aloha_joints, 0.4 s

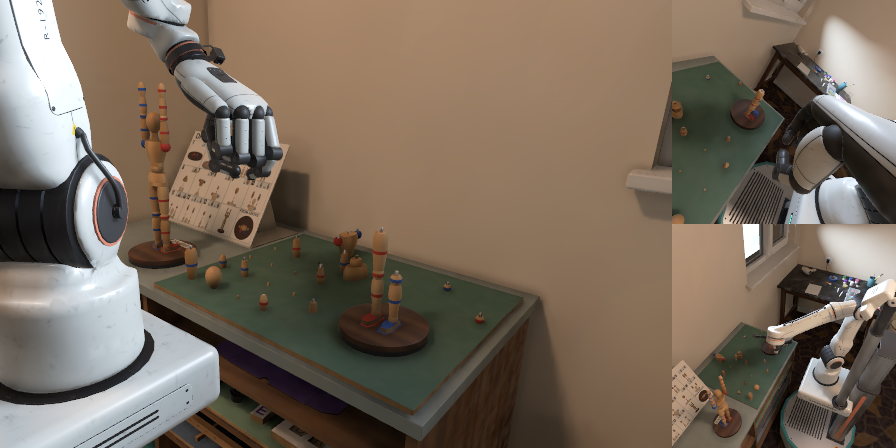R joints -35 -16 128 -68 107 91, 375 56 274, 1 -3 -100, 13 -99 3, 3, tips 24 49 154, 26 85 156, 9 61 105, -14 58 94, -30 56 85. Torso joints 461. Base. Camera -158 -517 435, 78 56 -29, 59 -81 4
[-0.614, -0.273, 2.240, -1.185, 1.866, 1.596, 0.02, 0.024, 0.049, 0.154, 0.026, 0.085, 0.156, 0.009, 0.061, 0.105, -0.014, 0.058, 0.094, -0.030, 0.056, 0.085, 0.461, 0.000, 0.000, 0.000]

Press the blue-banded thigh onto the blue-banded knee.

[-0.805, -0.156, 2.258, -1.100, 1.653, 1.714, 0.02, 0.024, 0.049, 0.154, 0.025, 0.085, 0.156, 0.009, 0.061, 0.105, -0.014, 0.058, 0.093, -0.029, 0.056, 0.084, 0.461, 0.000, 0.000, 0.000]
